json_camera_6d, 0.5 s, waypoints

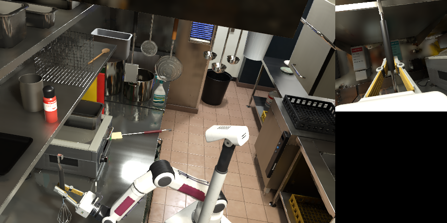R -497 350 1303, -83 -55 -9, 24 -50 83, 19. Camera 1342, 14 -83 -54
{"arm": {"position": [-0.497, 0.350, 1.303], "rotation": [0.502, -0.672, -0.544, 0.238, -0.498, 0.834], "gripper": 0.019}}

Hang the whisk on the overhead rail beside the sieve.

{"arm": {"position": [-0.451, 0.283, 1.309], "rotation": [0.509, -0.620, -0.597, 0.390, -0.452, 0.802], "gripper": 0.000}}
